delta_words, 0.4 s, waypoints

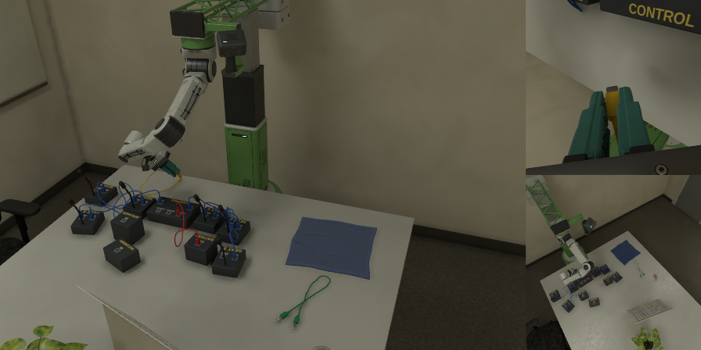R -422 1140 1945, 67 74 5, -74 67 12, 14. Base. Camera 1314, -2 51 86, 100 3 0

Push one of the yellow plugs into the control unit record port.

R left 10 up 12 near 36 tipaway 15 cw 23 tipleft 4 close 14 B500500500
